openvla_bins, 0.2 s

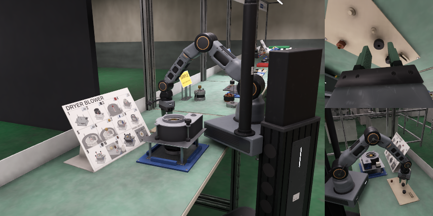R 26 53 1664, 3 96 26, -45 -22 87, 42. Base. Camera 550, -3 -96 -26

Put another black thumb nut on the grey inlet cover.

128 137 130 128 128 128 115 128 128 128
